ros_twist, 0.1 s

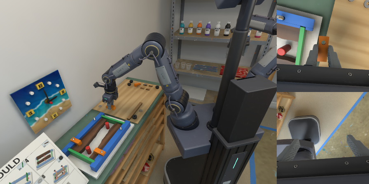R 312 -317 1136, 0 0 -100, 0 -100 0, 110. L 231 568 961, 11 14 -98, 86 -51 3, 21. Base. Camera -591 507 1591, 82 -12 -56, -20 -98 -7

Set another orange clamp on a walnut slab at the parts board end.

right_twist: {linear: {x: 0.000, y: 0.000, z: 0.000}, angular: {x: 0.00, y: 0.00, z: 0.00}}
right_gripper: {position: 0.110}
left_twist: {linear: {x: -0.133, y: 0.177, z: 0.035}, angular: {x: 0.14, y: -0.04, z: -0.28}}
left_gripper: {position: 0.000}
cmd_vel: {linear: {x: 0.000, y: 0.000}, angular: {z: 0.00}}
